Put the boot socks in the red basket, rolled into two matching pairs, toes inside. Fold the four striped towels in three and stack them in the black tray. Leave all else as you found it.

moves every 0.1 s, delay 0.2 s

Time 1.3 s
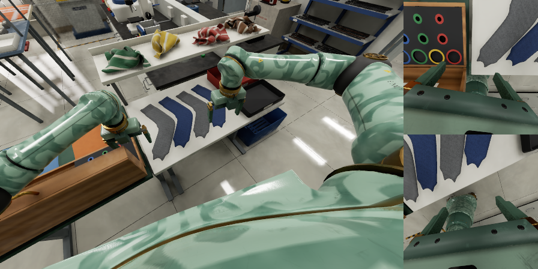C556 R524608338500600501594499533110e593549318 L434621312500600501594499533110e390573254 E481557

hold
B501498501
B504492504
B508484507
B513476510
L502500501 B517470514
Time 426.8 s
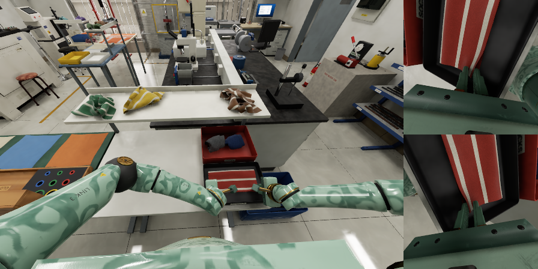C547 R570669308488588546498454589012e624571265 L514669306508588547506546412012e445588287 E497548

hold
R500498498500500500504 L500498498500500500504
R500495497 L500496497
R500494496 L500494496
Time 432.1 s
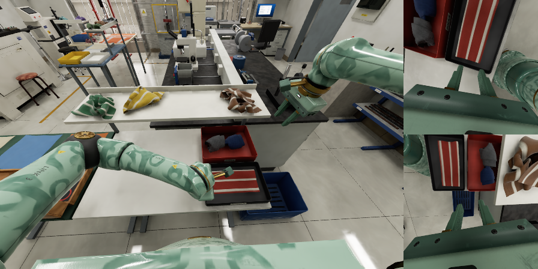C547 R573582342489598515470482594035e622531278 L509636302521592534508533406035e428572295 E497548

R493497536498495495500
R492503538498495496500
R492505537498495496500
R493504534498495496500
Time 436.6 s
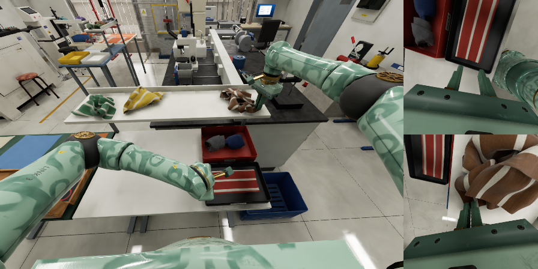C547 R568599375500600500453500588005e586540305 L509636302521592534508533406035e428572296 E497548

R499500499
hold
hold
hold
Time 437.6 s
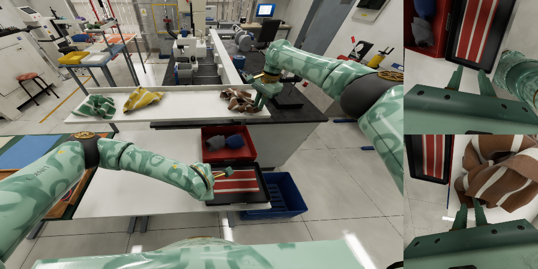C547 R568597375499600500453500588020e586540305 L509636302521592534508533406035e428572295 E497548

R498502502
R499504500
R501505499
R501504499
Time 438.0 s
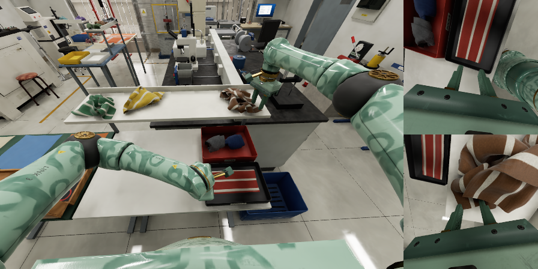C547 R567597376499600500452500588038e583540306 L509636302521592534508533406035e428572295 E497548

R500502500
hold
hold
hold
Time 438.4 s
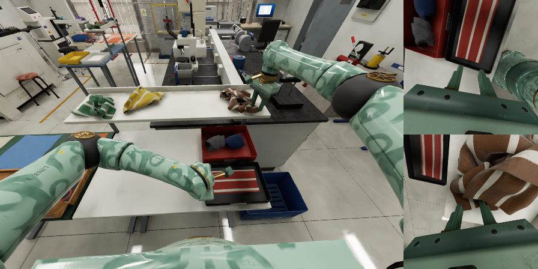C547 R567599376500600500453500588038e583541306 L509636302521592534508533406035e428572296 E497548

R500501499500500500492
hold
hold
hold
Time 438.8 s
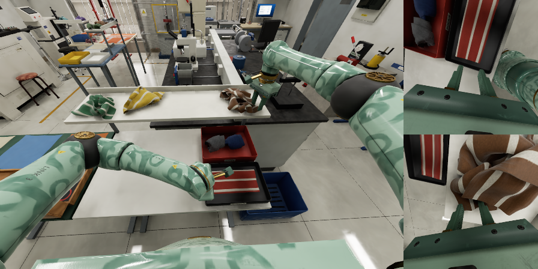C547 R567599376500600500453500588030e582541306 L509636302521592534508533406035e428572296 E497548

R500501500500500500492
hold
hold
hold
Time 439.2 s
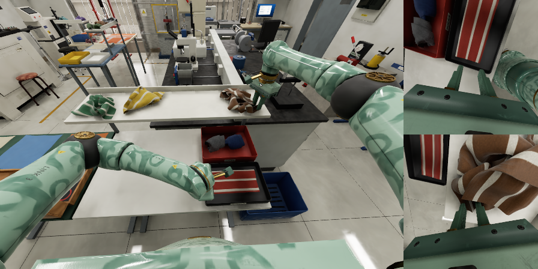C547 R567599376500600500453500588022e582541306 L509636302521592534508533406035e428572296 E497548

R500501500500500500492
hold
hold
hold
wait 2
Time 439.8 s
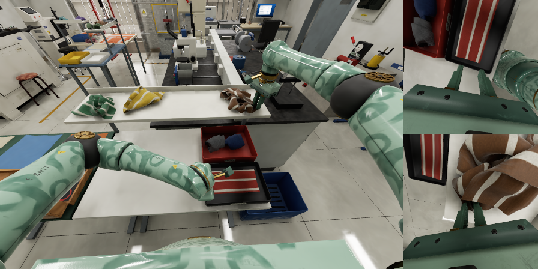C547 R567599376500600500453500588014e582541306 L509636302521592534508533406035e428572296 E497548

R500501500500500500494
hold
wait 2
R500500499500500500495
hold
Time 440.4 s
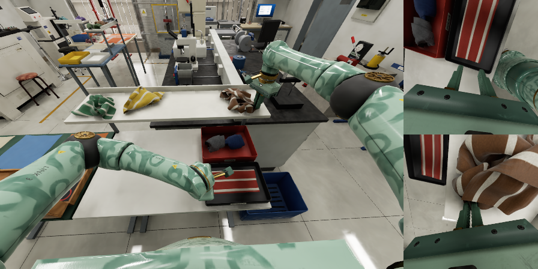C547 R567599376500600500453500588006e582541306 L509636302521592534508533406035e428572296 E497548

hold
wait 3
R500499500
hold
hold
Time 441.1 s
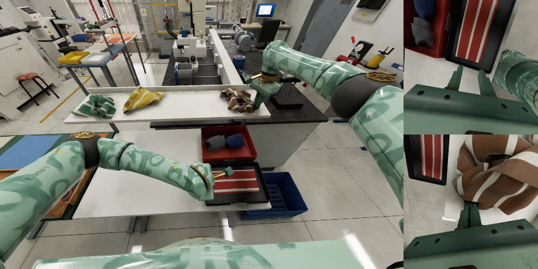C547 R567598376500600500453500588002e582541306 L509636302521592534508533406035e428572295 E497548

hold
R499495499500500501500 L499497500500500498500
R498490498500501502500 L498495501499501496500
R496481497500502503500 L495491502499501494500
R495474497499504505500 L494488502499501492500
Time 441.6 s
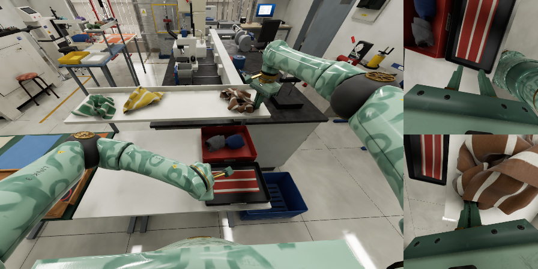C547 R566598376499600500453500588002e582540306 L509636302522591534508533406035e427572295 E497548

R494469497499504506500 L492486503498501491500
R493469497499504507500 L492485503498502490500
R493467497499505507500e502483497 L492485503498502489500
R493468496499505506500 L492485503498502489500
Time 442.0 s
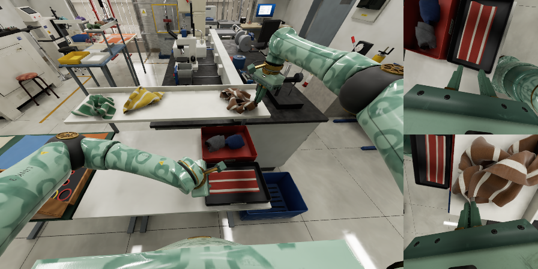C547 R565588375493600499457497590002e584536305 L507631303532589532510530405035e418570294 E497548

R494467496500505506500 L492485503498502490500
R493468495500504507500 L492484503498502490500
R492469493499504507500 L492485504498501490500
R490471490499505507500 L492484504498501490500
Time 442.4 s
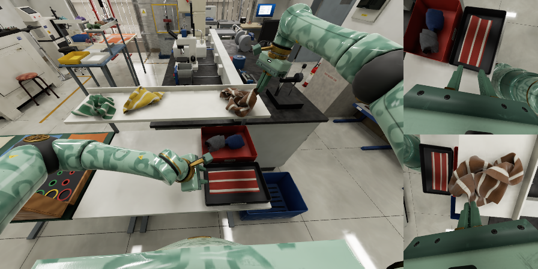C547 R562575374483599500464494593002e585529304 L503625304547584528511525404035e406568290 E497548

R488471488499505507500 L492484503498501490500
R487472485499504507500 L492484504498502490500
R487473484499504506500 L492484504498502490500e481488490
R488474485499505506500 L492484504498502491500
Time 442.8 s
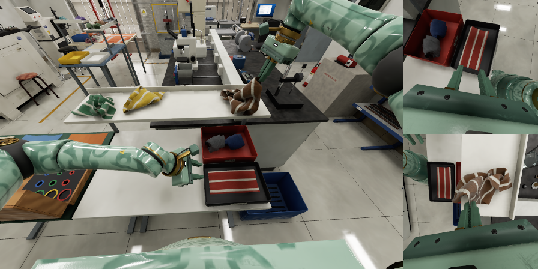C547 R558562371473596501471491595002e589524302 L500618306559577524513521403035e396566285 E497548

R487473485499505507500e511486491 L492484503498502491500
R487473485499505507500 L492484503498501491500
R487473484499505507500 L492484503498501490500
R487475483499504507500 L492484504498502490500
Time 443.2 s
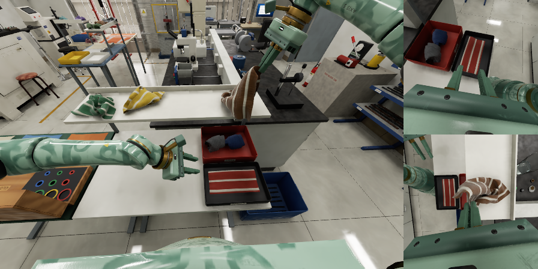C547 R552551364465594502478490597002e594519298 L497611308570569520513516402035e389560280 E497548

R487480481499504506500 L492485505498502491500
R487486478499503506500 L492485505498501491500
R487492474500503505500 L492487504498501491500
R487497471500503504500 L493487505499502492500
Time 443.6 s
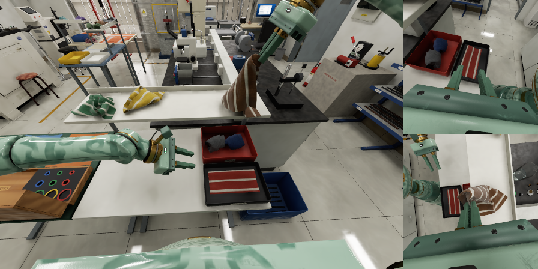C547 R546541358456590504486489598002e599516294 L493605310579559517513511401035e383556276 E497548

R486500470499502504500 L493488505499502492500
R487501471499502504500 L493488505498501492500
R487501471499502504500 L493488505498501492500
R487501470499502504500 L493488505499502492500
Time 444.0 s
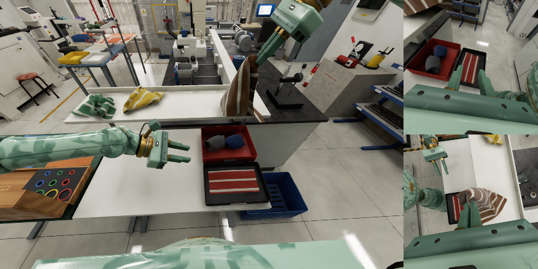C547 R540539346451587506491488599002e607517289 L490599312586549514512507401035e380556272 E497548

R486501470499502504500e512498488 L493488505499502492500
R486500470500503503500e511497488 L493487505498501491500
R487500471500503503500 L493488505498501491500
R488500474499502504500 L494489504499501492500
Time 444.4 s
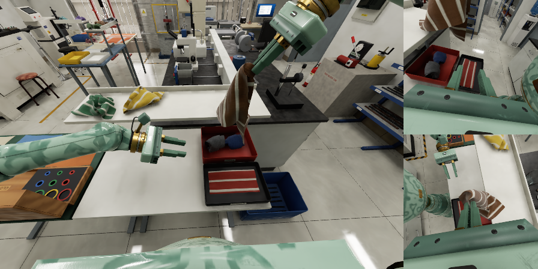C547 R534540334446584507495488599002e613517284 L487594314591540511510504401035e378561267 E497548

R492501481499501503500 L495491503499501495500
R495501487 L497494502499500497500
L499497501500500498500
R499499498 L499499500500500499500
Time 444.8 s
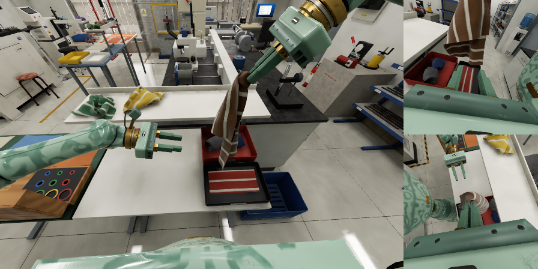C547 R529540324443582509499488599002e617518280 L484590316595530509509501400035e377565264 E497548

L500500500
hold
hold
hold
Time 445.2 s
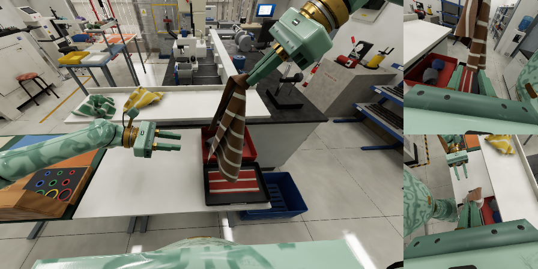C547 R529540322443581509499489599002e617518280 L484589317596528509509500400035e377565264 E497548

hold
hold
hold
hold
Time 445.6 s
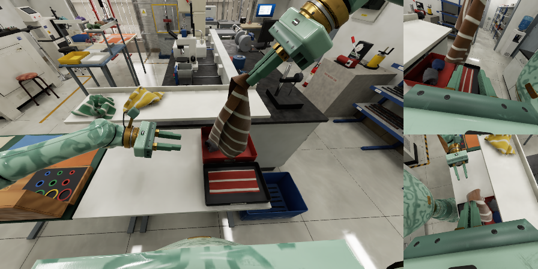C547 R529540322443581509499489599002e617518280 L484589317596528509509500400035e377565264 E497548

hold
hold
hold
hold
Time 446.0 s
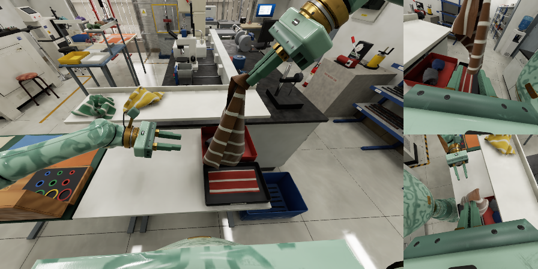C547 R529540322443581509499489599002e617518280 L484589317596528509509500400035e377565264 E497548

hold
hold
hold
hold
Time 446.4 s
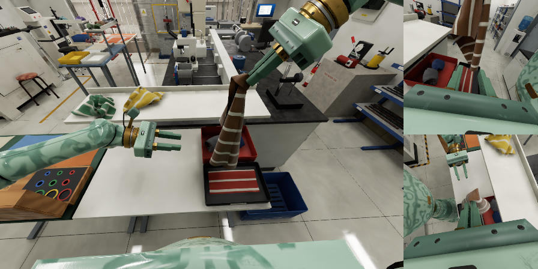C547 R529540322443581509499489599002e617518280 L484589317596528509509500400035e377565264 E497548

hold
hold
hold
hold
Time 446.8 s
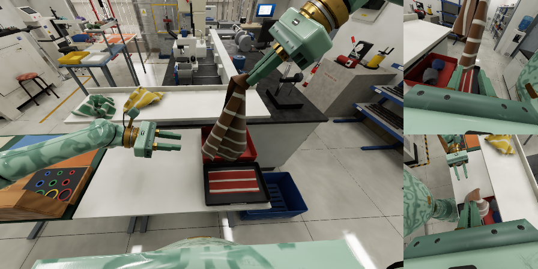C547 R529540322443581509499489599002e617518280 L484589317596528509509500400035e377565264 E497548

hold
hold
hold
hold
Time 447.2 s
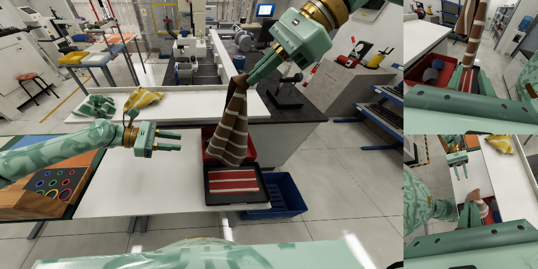C547 R529540322443581509499489599002e617518280 L484589317596528509509500400035e377565264 E497548

hold
hold
hold
hold
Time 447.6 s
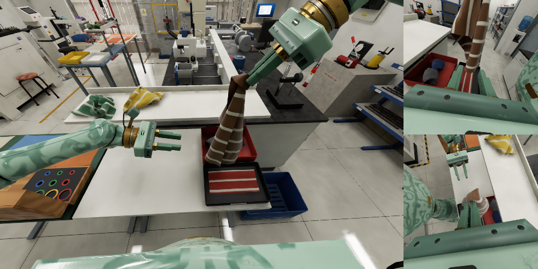C547 R529540322443581509499489599002e617518280 L484589317596528509509500400035e377565264 E497548

hold
hold
hold
hold
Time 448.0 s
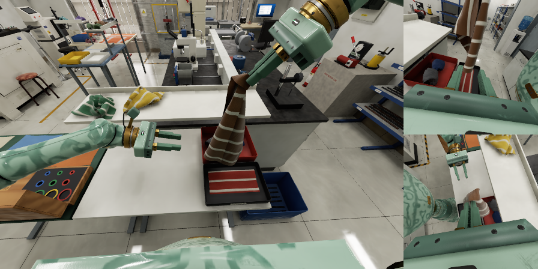C547 R529540322443581509499489599002e617518280 L484589317596528509509500400035e377565264 E497548

hold
hold
hold
hold
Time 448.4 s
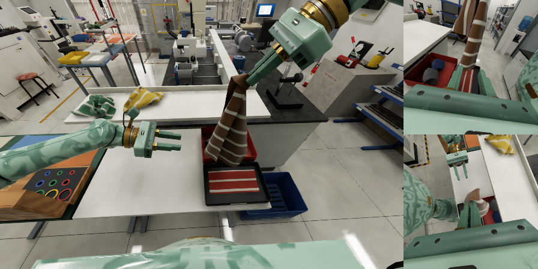C547 R529540322443581509499489599002e617518280 L484589317596528509509500400035e377565264 E497548

hold
hold
hold
hold
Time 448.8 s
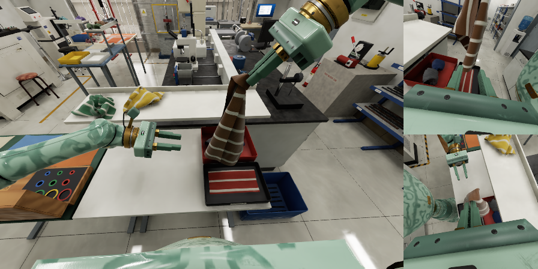C547 R529540322443581509499489599002e617518280 L484589317596528509509500400035e377565264 E497548

hold
hold
hold
hold
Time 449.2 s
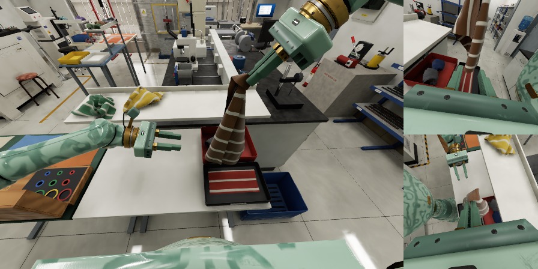C547 R529540322443581509499489599002e617518280 L484589317596528509509500400035e377565264 E497548

hold
hold
hold
hold
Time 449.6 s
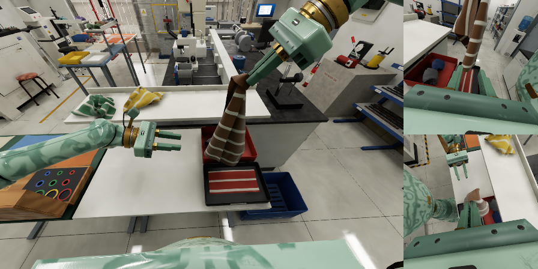C547 R529540322443581509499489599002e617518280 L484589317596528509509500400035e377565264 E497548

hold
hold
hold
hold
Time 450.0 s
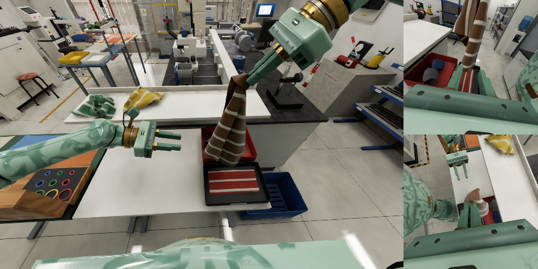C547 R529540322443581509499489599002e617518280 L484589317596528509509500400035e377565264 E497548

hold
hold
hold
hold
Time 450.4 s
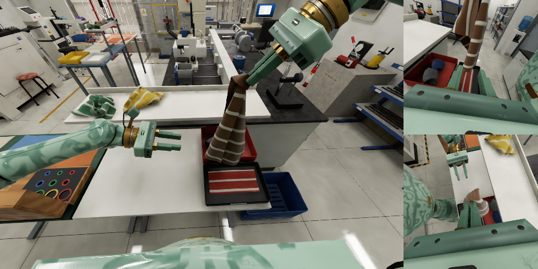C547 R529540322443581509499489599002e617518280 L484589317596528509509500400035e377565264 E497548

hold
hold
hold
hold
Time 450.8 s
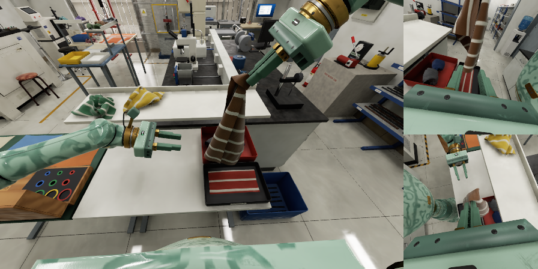C547 R529540322443581509499489599002e617518280 L484589317596528509509500400035e377565264 E497548

hold
hold
hold
hold
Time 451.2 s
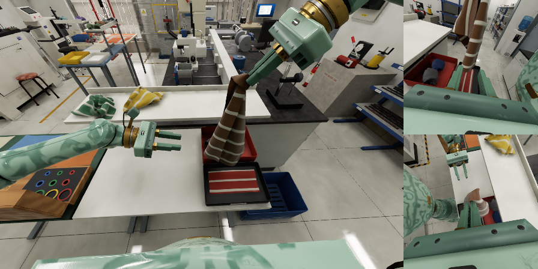C547 R529540322443581509499489599002e617518280 L484589317596528509509500400035e377565264 E497548

hold
hold
hold
hold
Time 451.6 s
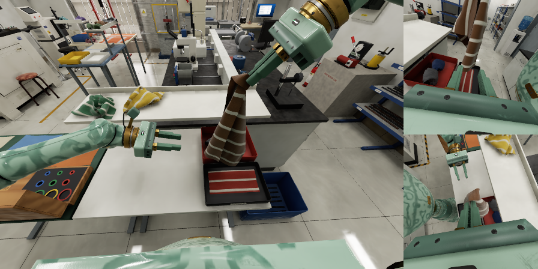C547 R529540322443581509499489599002e617518280 L484589317596528509509500400035e377565264 E497548

hold
hold
hold
hold
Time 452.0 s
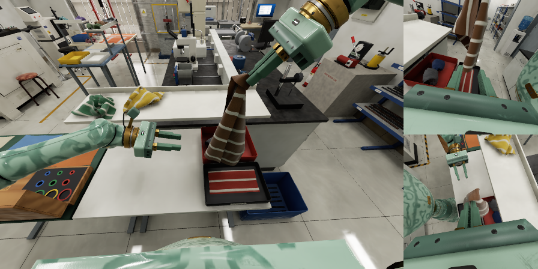C547 R529540322443581509499489599002e617518280 L484589317596528509509500400035e377565264 E497548

hold
hold
hold
hold
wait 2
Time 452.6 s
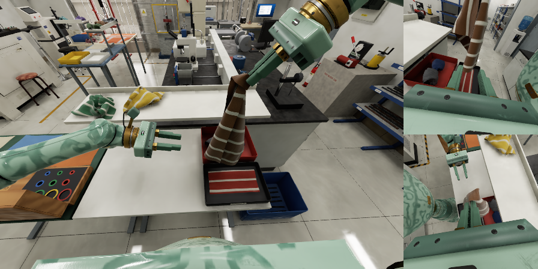C547 R529540322443581509499489599002e617518280 L484589317596528509509500400035e377565264 E497548

hold
hold
hold
hold
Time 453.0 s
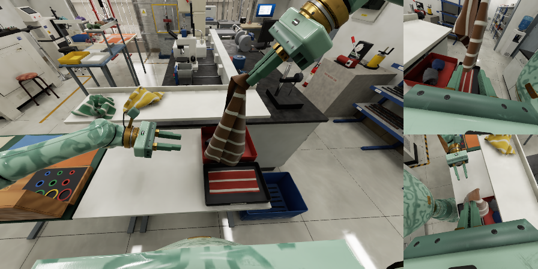C547 R529540322443581509499489599002e617518280 L484589317596528509509500400035e377565264 E497548

hold
hold
hold
hold
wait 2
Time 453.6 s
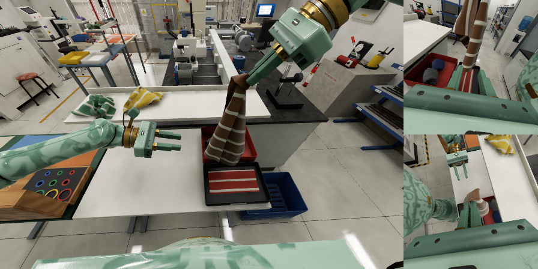C547 R529540322443581509499489599002e617518280 L484589317596528509509500400035e377565264 E497548

hold
hold
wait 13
R499500499500500499500 L501500500
R499500498500500497500 L502500502500501499500
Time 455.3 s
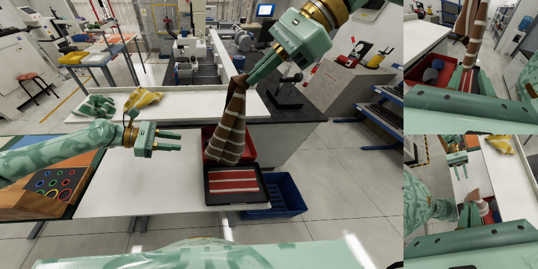C547 R529540322443581509499489599002e617518280 L484589317596528509509500400035e377565264 E497548

R499500498501499494500 L504501504500502497500
R499501498502498491500 L506502505500502496500
R499501497502498489500 L507502505500502496500
R499501497502498488500 L508502506500503496500e511516505
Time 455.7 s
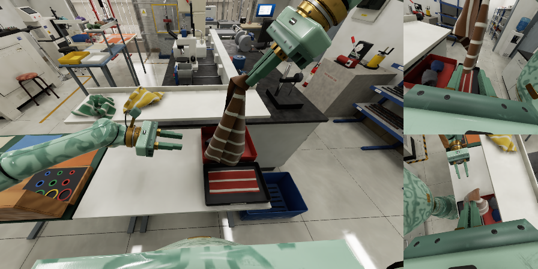C547 R528540322448585509497488599002e616516281 L485589318596526507507500400035e378567265 E497548

R498501497502498489500 L508502506500503495500e512518504
R498501497502498489500 L508502506500502495500e512517504
R499500497502498489500 L508502506500502496500e512515504
R499500497502498488500 L508502506500503496500e514515504
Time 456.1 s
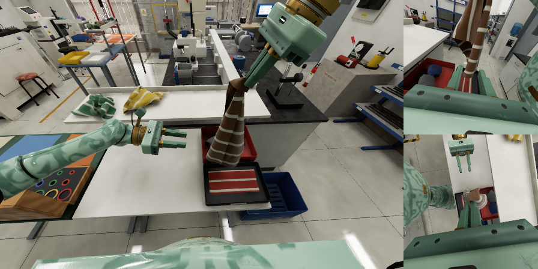C547 R528541321462592510492486599002e611511283 L488590321598519503503499400035e383573267 E497548

R499501497502498488500 L507502506500503496500e514515504
R498501497502498489500 L507502506501502495500e514514503
R499501497502498489500 L507503506501502495500e514514503
R499499497502497489500 L508502506500502496500e515513504
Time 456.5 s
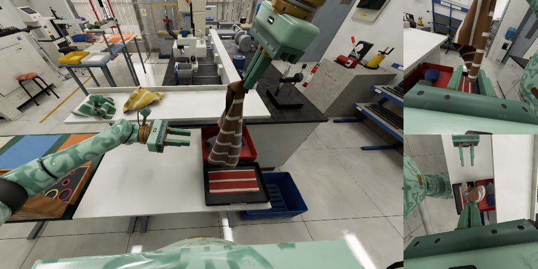C547 R527541320478597511486485598002e604504285 L491591323599513499499499400035e389580269 E497548

R499500497501497489500 L508502506500502496500e516513504
R499499498501498490500 L507502506500502496500e515511504
R499500498501499492500 L505502504500502497500e512509503
R499500498501499495500 L503500503e508507501
